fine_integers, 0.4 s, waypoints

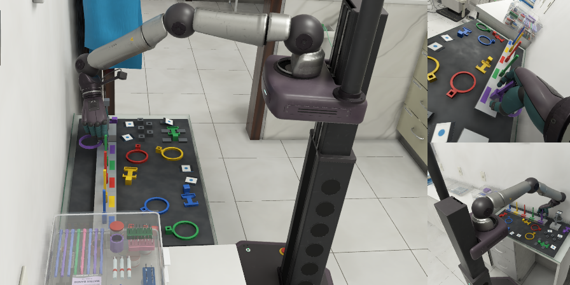R 624 -2 873, -19 -1 -98, -14 99 1, 25, tips 15 19 124, 15 74 125, 7 43 70, -10 41 61, -22 40 55. Base. Camera 403 1453 1812, -7 -84 -54, -100 2 9
62419,-160,87305,2112,-29464,-6,2470,1547,1894,12437,1506,7415,12540,681,4314,6991,-991,4104,6071,-2182,4017,5530,0,0,0

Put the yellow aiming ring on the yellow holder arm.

62419,-228,90345,2112,-29463,-6,2539,1560,1842,12444,1480,7458,12545,582,4278,7304,-986,4067,6398,-2134,3928,5911,-13,-1,0
